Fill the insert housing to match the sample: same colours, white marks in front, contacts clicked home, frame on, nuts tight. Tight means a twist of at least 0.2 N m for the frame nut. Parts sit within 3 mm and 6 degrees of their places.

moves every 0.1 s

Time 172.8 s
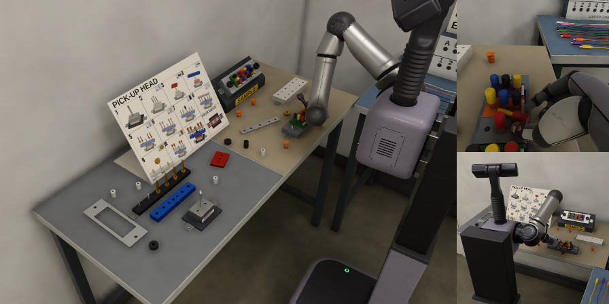C541 R580733576466570563588500547009t513524605i513555605m506536562r492534555e589639563

R499501501
hold
hold
R499501500501500499500
Rt499504500i500497500
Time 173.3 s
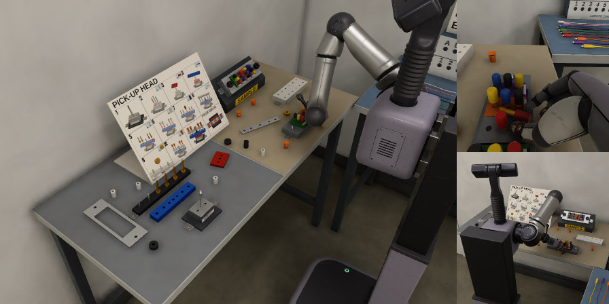C541 R579734577466570563588500548009t513524605i513555605m506536562r492534555e589639563

R499501500t499505500i500496500
Rt499505500i500496500
Rt499506499i501495500
Rt499507499i501495500
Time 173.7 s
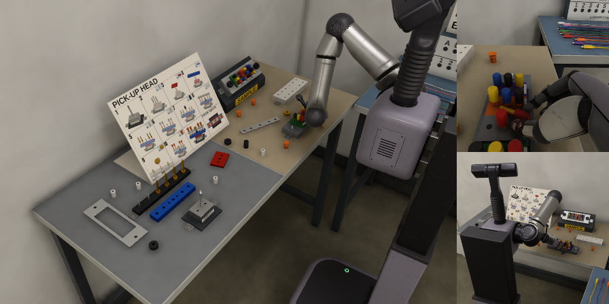C541 R579734576466570563588499548005t514526605i513552605m506536562r492534555e589639562

Ri501495500
Rt500503499i500498499
Rt500508497i500494497m500500498r500500498
Rm500500497
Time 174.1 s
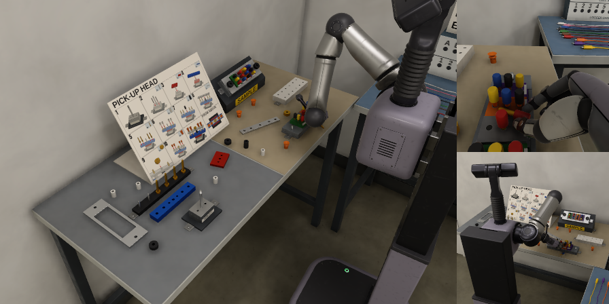C541 R579734577466570563588499548001t513529605i514550606m506536562r492534555e589639562

R499499499t500508498i501493498r500500497
R498496498m500500497
R498483498
R498469499t501506498m500500497r500500498
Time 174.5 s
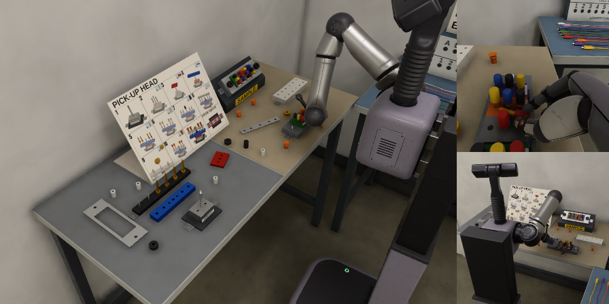C541 R579733577466570563588499548001t513530605i513550605m506537558r492534552e589638562

R497461500498500499500t501504499i501495499
R495462501496499498500r500501498
R494471502490497495500
R495482503486495492500m500500501r500501500
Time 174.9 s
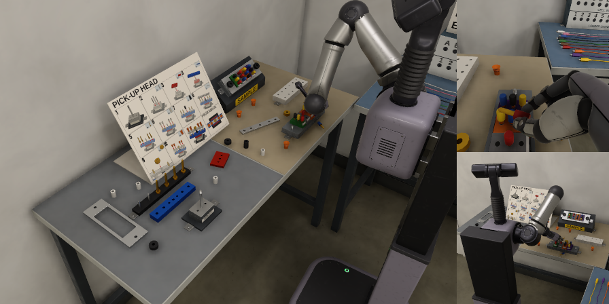C541 R577722577467573560587499549001t513529605i514550606m506537556r492534550e598628562

R495489503482494490500
R496493503480494489500
R495494503480494488500
R495496503480493487500
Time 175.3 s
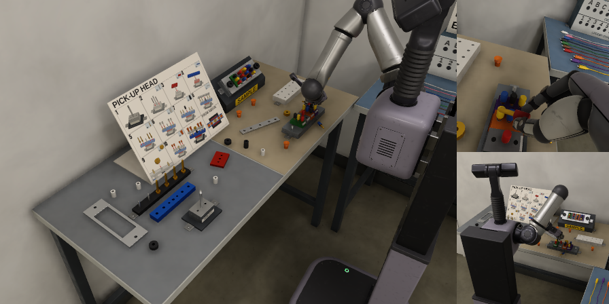C541 R576719578474587541584500554001t513529605i514550606m506537557r492535550e609624565

R494496504480493487500
R494497504480493486500
R494497504480493486500
R494498503481493486500
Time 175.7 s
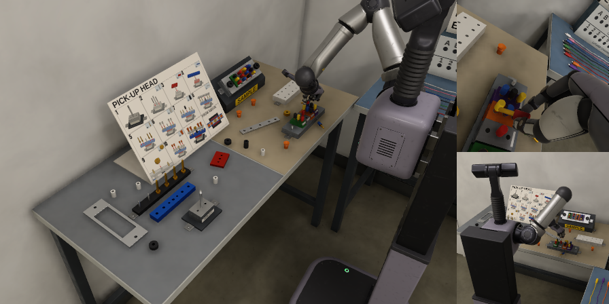C541 R575719579486597519580499560001t513529605i514550606m506537557r492535550e614625568

R493498503481493486500
R493499503482494485500
R493499503482494485500
R493500503482494484500
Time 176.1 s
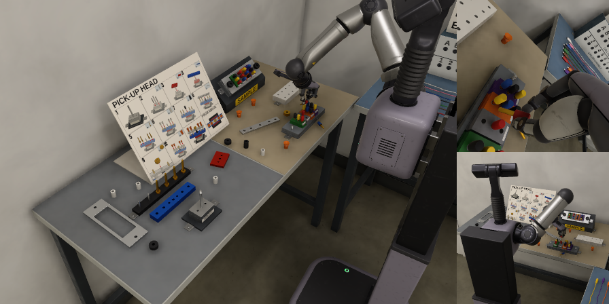C541 R573719579502600499575500566001t513529605i514550606m506537557r492535550e613628570

R492500503482493484500
R493500503483493484500
R493500503483493484500
R493501503483493484500
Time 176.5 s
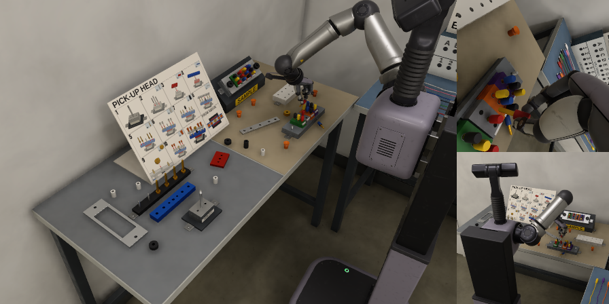C541 R572719580520596481570500571001t513529605i514550606m506537557r492535550e608633571

R494502503484494483500
R494502502484494483500
R494503501484494482500
R494503501485493482500e470519492
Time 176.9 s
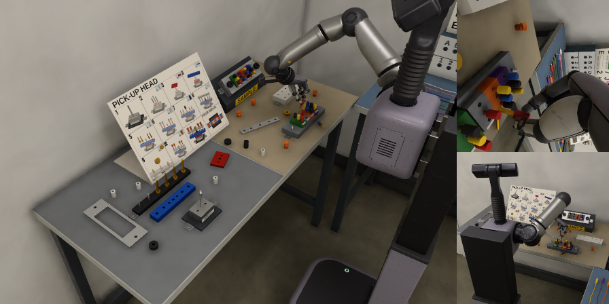C541 R571719581537587468566500576001t514529605i514550606m506537557r492535550e600639571

R494506501487494484500e468518489
R493510502489495486500e470520489
R494517501493497491500
R496522501496498495500
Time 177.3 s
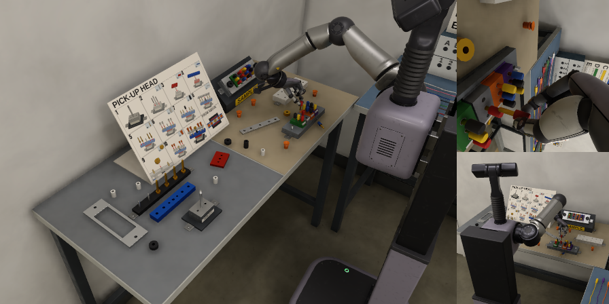C541 R569721581554573459561500580001t514529605i514550606m506537557r492535550e591645567

R499518500
hold
hold
hold
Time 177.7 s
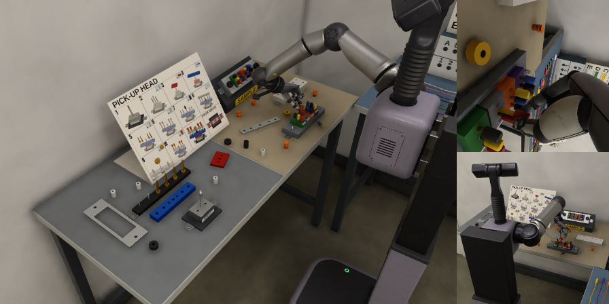C541 R568727582557571458560500580001t514529605i514550606m506537557r492535550e589649567

hold
R500500499503500500500
R500500500505500500500
R500500500
R500501500
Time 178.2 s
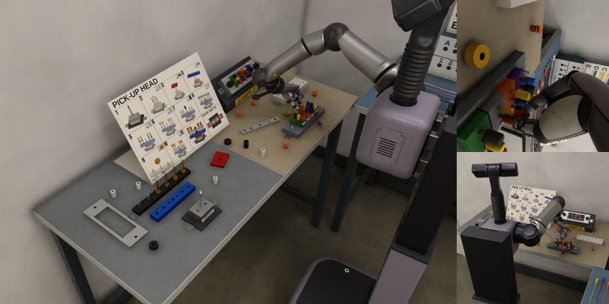C541 R568727582557572460560497580001t514529605i514550606m506537557r492535550e588649567

R500504499
R501506499
R501505498
hold
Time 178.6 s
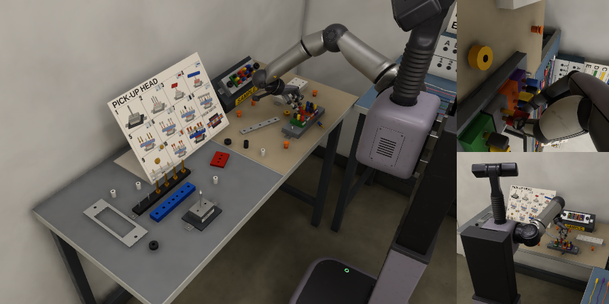C541 R568729582557572461560496580001t514529605i514550606m506537557r492535550e588650567

R500501498
R500500499
hold
hold
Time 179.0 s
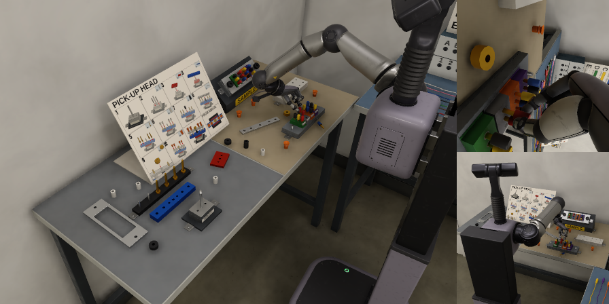C541 R568729582557572461560496580001t514529605i514550606m506537557r492535550e588650567

Rt501503499i500498499
Rt501500500i500499500
Rt500498500i500502500
Rt500497500i500503500
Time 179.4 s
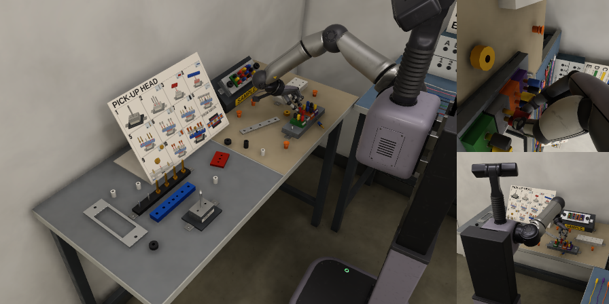C541 R568729582557572461560496580003t514528605i514551606m506537557r492535550e588650567

Rt500496500i500504500
Rt500495500i500504500m500500501r500500501
Rt499497500i499503500m500499503r500499503
Rr500499504
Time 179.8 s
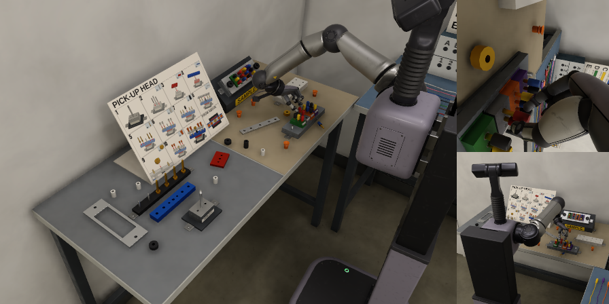C541 R568729582557572461560496580009t514523605i514555606m506536558r492535552e588650567

Rm500499503
Rr500500502
Rm500500502
Rr500500501
Rm499501501
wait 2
R501497498504500505500t500498500i500502500
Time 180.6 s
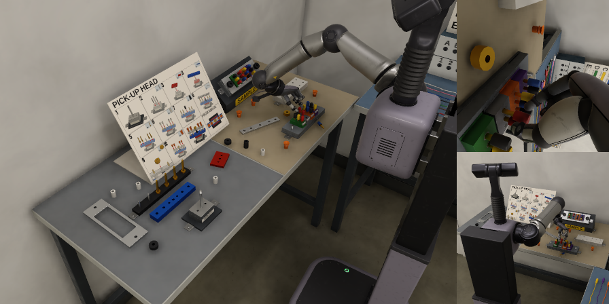C541 R568729582557572461560496580010t513523605i513556606m505536562r492534555e588650567

R502494497509500511500
R503492497512500516500
R503491496513500519500
R503491496513500519500
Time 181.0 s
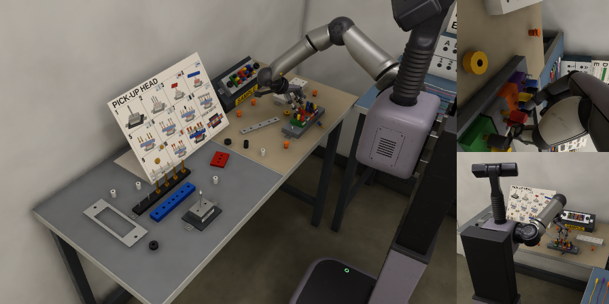C541 R569728582546583469560497580013t513521605i513557606m505536562r492534555e593643568

R503491496513499519500
R503492496513499519500
R503492496513500520500
R503492496513500520500
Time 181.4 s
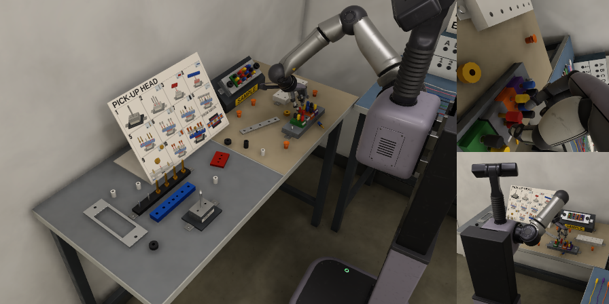C541 R569726582527595482560498580013t513521605i513557606m505536562r492534555e600635568

R503492496513500520500
R504493495513500518500
R503494495512500517500e515482493
R502495496508500512500
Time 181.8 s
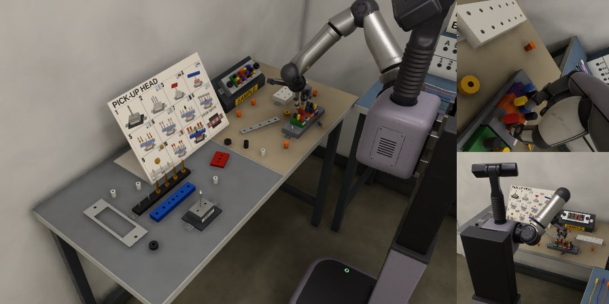C541 R569724581506600496560500580013t513521605i513557606m505536562r492534555e607628567

hold
hold
hold
hold
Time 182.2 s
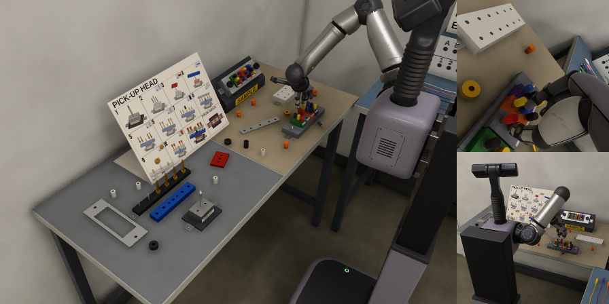C541 R569723581500600499560501580013t513521605i513557606m505536562r492534555e608626566

hold
R500506500501499500500
R500512501
R500517501
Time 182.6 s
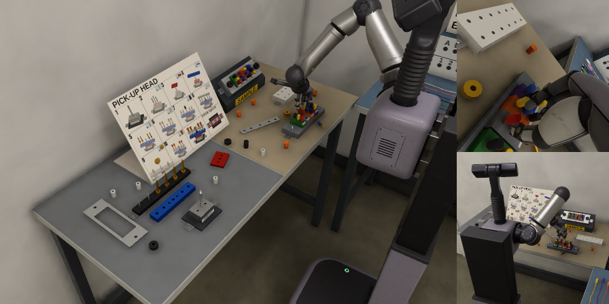C541 R569725581500600500559500580013t513521605i513557606m505536562r492534555e608627567

R500517500
R500512499
hold
hold
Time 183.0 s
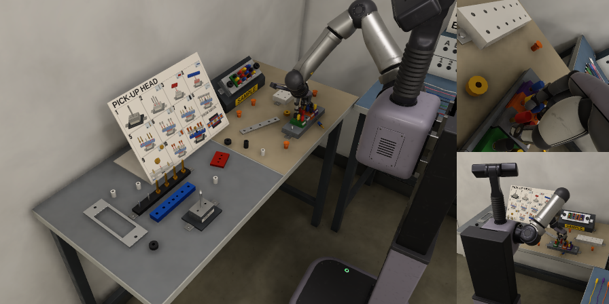C541 R570729581500600500559500580013t513521605i513557606m505536562r492534555e605630567

hold
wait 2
R499498498500501499500t500506500i500494500
Rt500507500
Ri500493500
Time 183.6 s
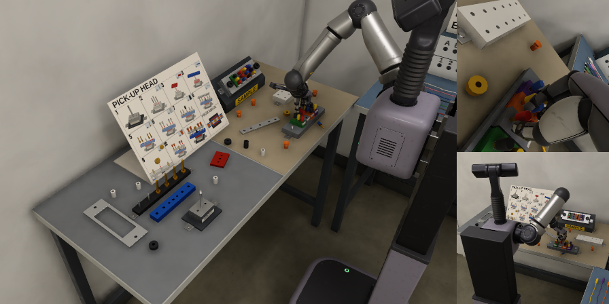C541 R569729581500600500560500580007t513525605i513554606m505536562r492534555e605630567

Rt500506500i501493500
Rt500506500i501493500
Rt500502499i500496499
Rt500506498i501493497m500500499r500500499
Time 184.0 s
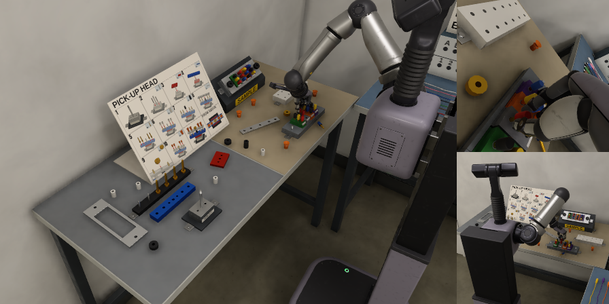C541 R569729581501600500560500580002t513528606i513550607m505536562r492534555e605630567

Rt500508497i501491496m501500497r500500497
Rt501511497i502491497
Rt501510497m500500497
Rm500500497r500500498
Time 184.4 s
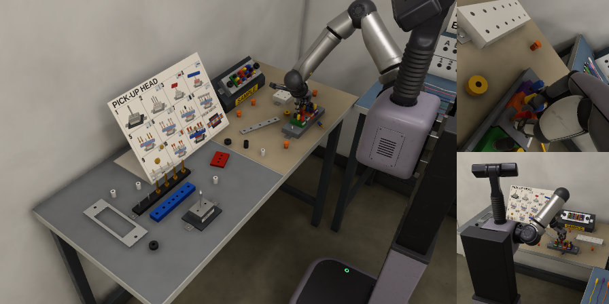C541 R569729581501600500560500580001t513529605i514549606m505536559r492534553e605630567

Rr500500498
hold
Ri501490497m500500497r500500498
hold
R500500499t502512496i502486495r500501498
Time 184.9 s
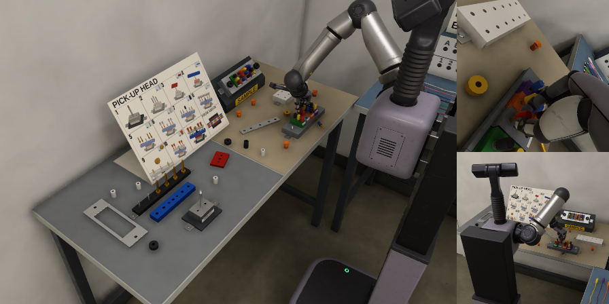C541 R569729581501600500560500580001t513529605i514549606m505537555r492534550e605630567

R501502499t502517494i502482493m500501499
R501504499m500501499r500501498
R501506499m500501499
R501507499m500501499r500501499
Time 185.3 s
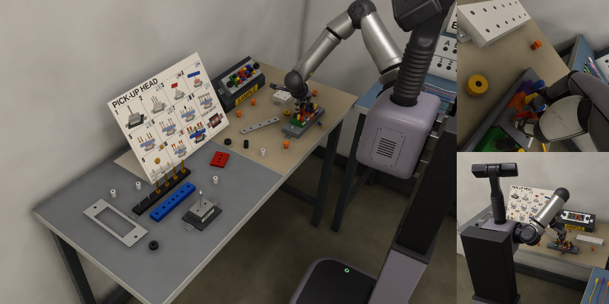C541 R570730581501600500560499580001t513530605i513548606m505538554r492535548e604630567

hold
hold
hold
R500500499t501509497i501491497
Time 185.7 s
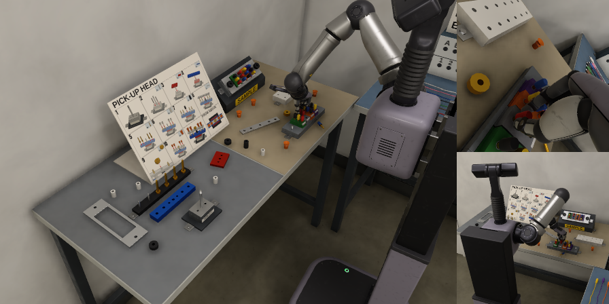C541 R570731581501600500560500580001t513529605i513548606m506538553r492536547e604631568

Rt500501500i499500500
R500499499t500498500i500502500
Rt500497500i500503500
Rt500496500i499503500
Rt500494499i499506499m500500502r500499502
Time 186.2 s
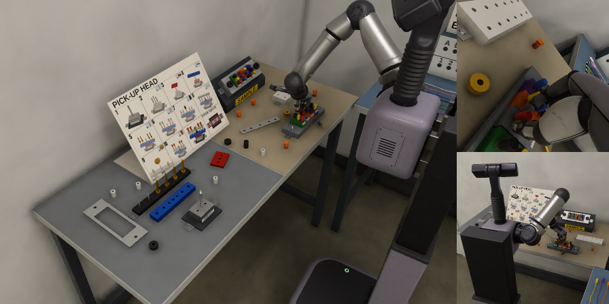C541 R570731581501600500560500580007t512525605i513552606m506538553r492536547e604631568

Rt500497499i499504499m500497504r500499504
Rt500499500m500499504r500498505
Rm500498504r500499505
R501498499i500501500m500499503r500499504
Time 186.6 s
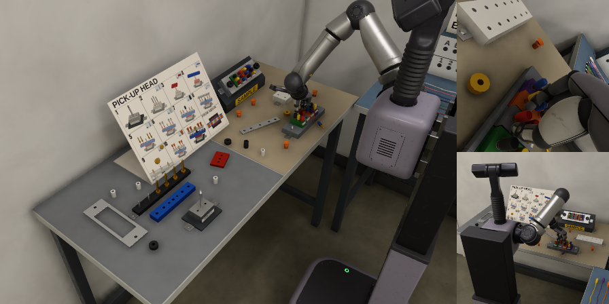C541 R570731581501600500560500580009t512523605i513554605m506536558r492534553e604631568

R505491498501501500500m500499503
R510482497501504500500i500501501
R516480495500510500500i500502501m500500502r500500501
R520484494500517500500i500501500
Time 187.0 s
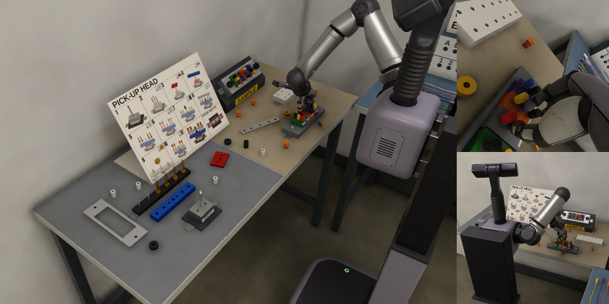C541 R573727581500600501565499576009t512523605i513556606m506535561r492534555e607628567

R524491493500522500500i500499500m500501501
R527496492500524500500
R529499492500525500500i500499500m500501501
R530501491500525500500
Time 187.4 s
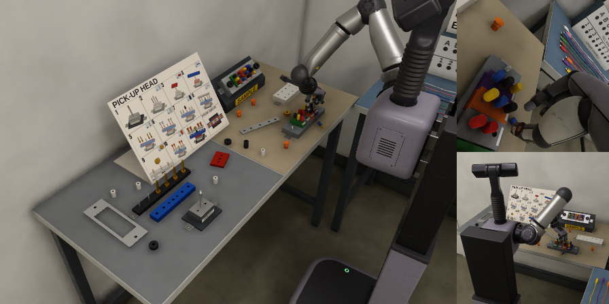C541 R581725579500600500582500557009t512523605i513555606m506536562r492534555e612627568

R528505492500524500500
R524511493500522500500
R518520494500515500500
R512528496
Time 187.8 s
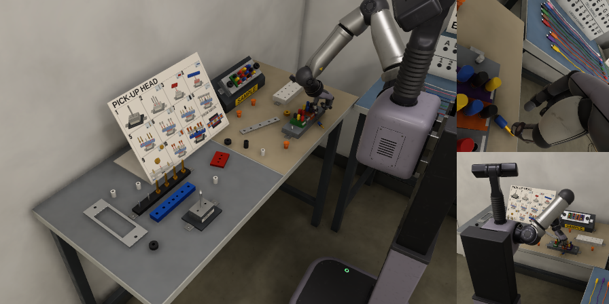C541 R589729577500600500593500537009t512523605i513555606m506536562r492534555e615629570

R507524497
hold
hold
hold
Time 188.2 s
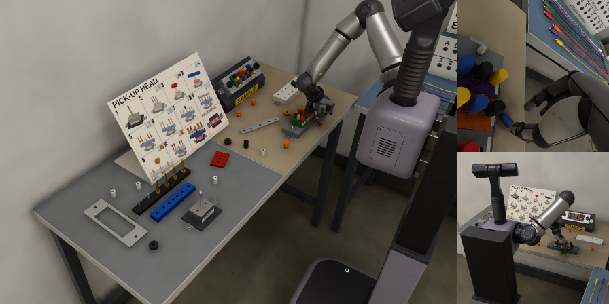C541 R590735577500600500593500536009t512523605i513555606m506536562r492534555e612632572

hold
hold
R499509500500501500500
R499518500
R499524500499501500500
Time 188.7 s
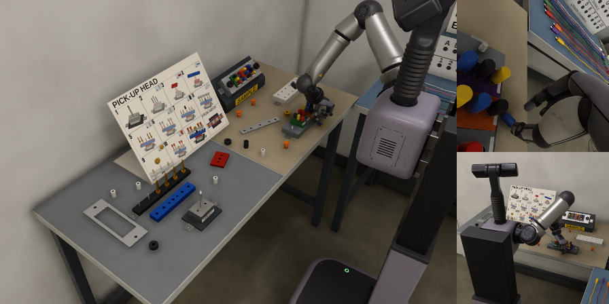C541 R590737577500600500593500536009t512523605i513555606m506536562r492534555e611633572

R500523500
R500515500
R500508499
hold
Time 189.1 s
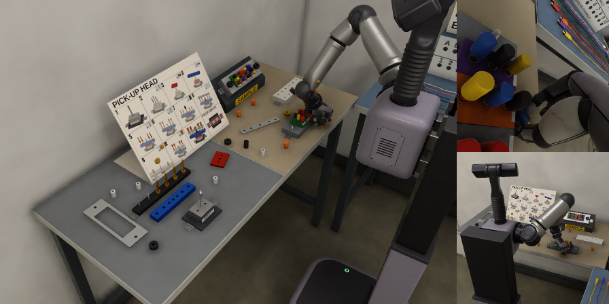C541 R590743577500600499594500535009t512523605i513555606m506536562r492534555e608637574

hold
hold
Rt500506500i500494500
hold
Rt500506500i500493500
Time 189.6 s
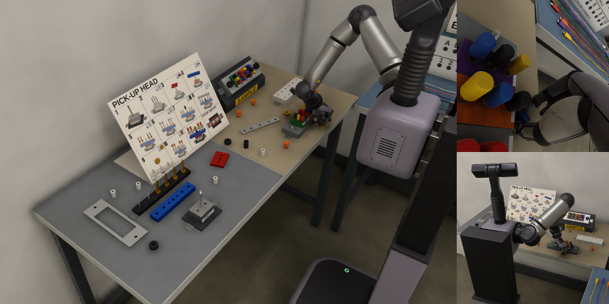C541 R590743577500600500594500535007t512526605i513554606m506536562r492534555e608637574

R499501498500500500500t500506499i501492499
Rt500506500i501491499
Rt500502500
Rt500504498i501491497r500500499
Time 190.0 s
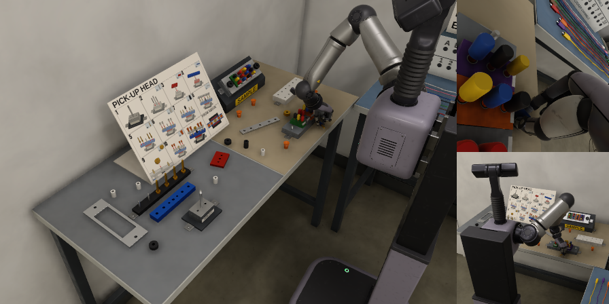C541 R590742577501600500594499535001t512531605i513552607m506536562r492534555e608637573

Rt501507497i502488496m500500498r500500498
R499493499m500500497r500500497
R499478499t501509497i502488496
R500462501i502489497m500500497r500500498
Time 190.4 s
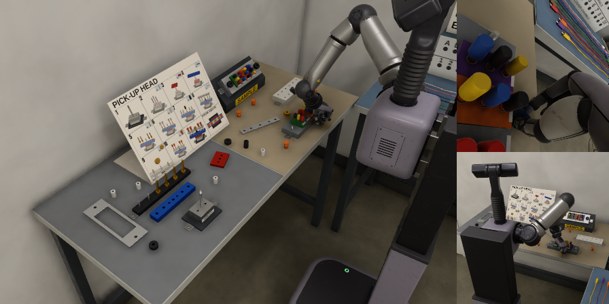C541 R590741577500600500594500535000t513530605i513550606m506536560r492534553e609636573

R502452504500501500500m500500497r500500498
R504456506500505500500
R505469508500513500500m500500497r500500498
R504482509500520500500
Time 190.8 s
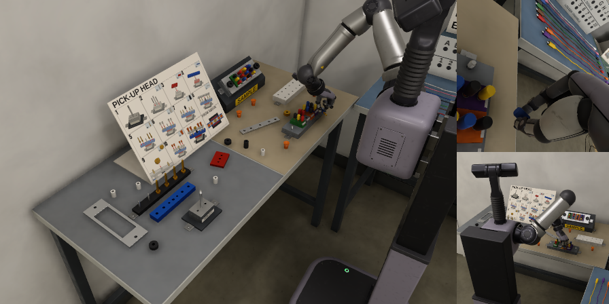C541 R591727579500600500595500531000t513530605i514549606m506537556r492534551e618629571

R504491510500524499500
R505495511500525499500m500501499r500501499
R506497511500526500500
R506498512500526500500
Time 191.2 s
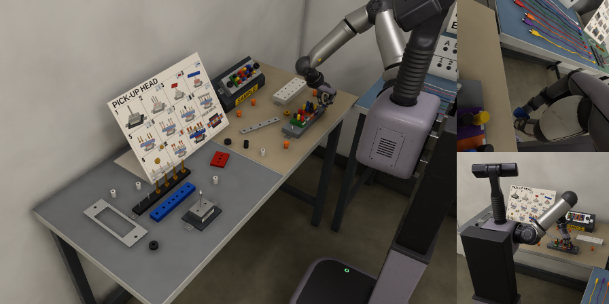C541 R592725582500600500600500508001t513530605i514549606m506537555r492534550e621630573

R506498513500526500500
R506499514500526500500r500501499
R506499514500526500500
R507500514501526500500
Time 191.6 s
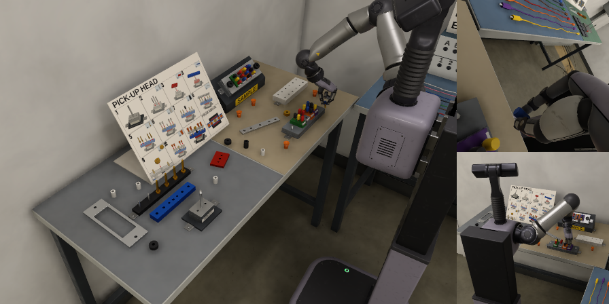C541 R594725587500600499597500475001t513530605i514549606m506538555r492535549e624632575

R507499514501526499500
R507499514500526500500
R506499514500526500500
R507500514500526500500
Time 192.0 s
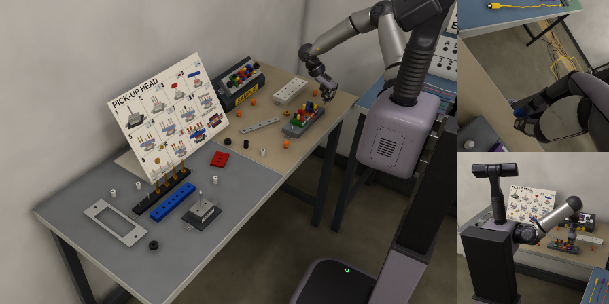C541 R596725592500600500586500448001t513530605i514549606m506538554r492536548e626635577

R507500514500525500500
R507500514500525500500t502510498
R507499514500526500500
R507499514500526500500
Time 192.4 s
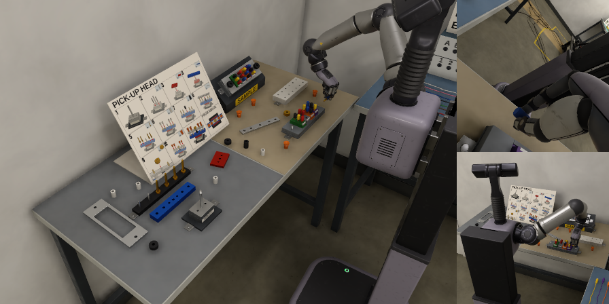C541 R599725597500600499568500427001t513530605i514549606m506538554r492536548e630638579

R506499514501526500500
R506499514501526500500e514513506
R506499514500526500500e518515506
R506499514500526500500e522519507
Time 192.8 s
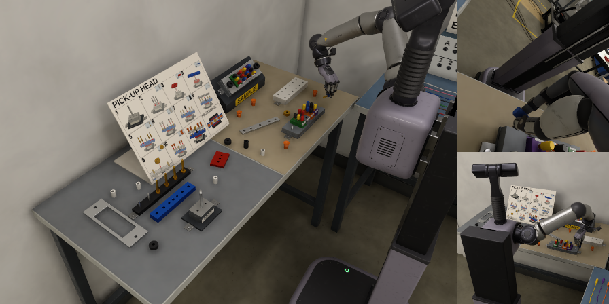C541 R601725602500600500544500410001t513530605i514549606m506538554r492536548e634642581

R507499514500526500500e521518506
R507500514500526500500e521518504
R507500514500526500500e521518503
R507499514500526500500e519517503
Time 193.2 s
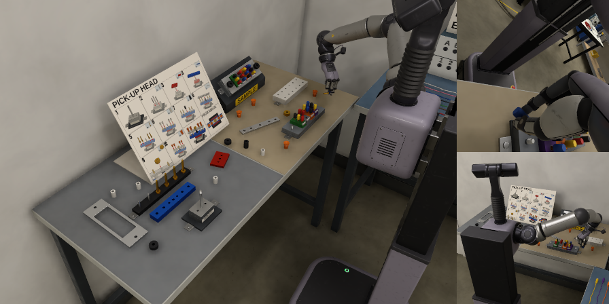C541 R603725607500600500516500401001t513530605i514549606m506538554r492536548e641647582

R507499514500526500500e520518502
R507499514500526499500e519517501
R506500514500526500500
R506500514500526500500
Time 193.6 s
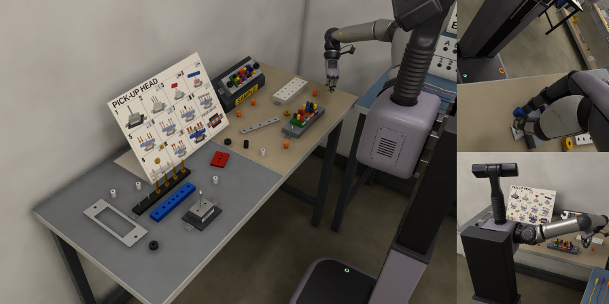C541 R605725611500600500491500400001t513530605i514549606m506538554r492536548e647653583

R506501513500526500500e520517498
R506504511500524500500
R505509511501521500500
R504516509501515500500
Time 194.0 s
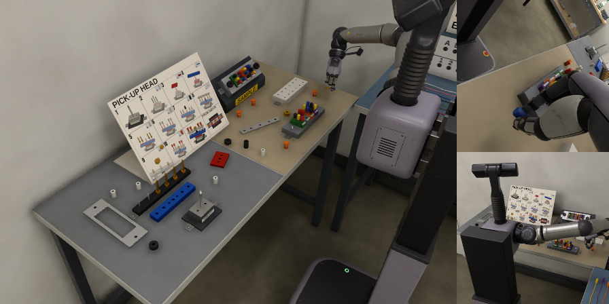C541 R607726616500600500461500408001t513530605i514549606m506538554r492536548e653657582

R502525505
R501531502500504500500
R500533500e488511505
R500527499e491511504
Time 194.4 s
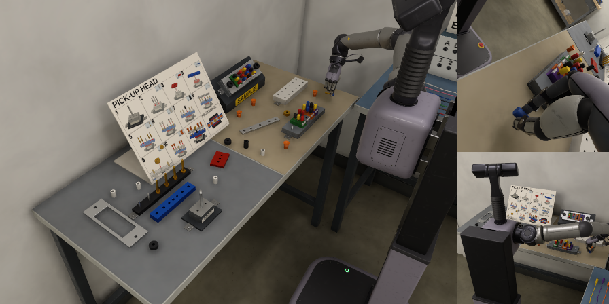C541 R607734617500600500455500411001t513530605i514549606m506538554r492536548e650660583

R500517499e495510503
Re498505501
hold
hold
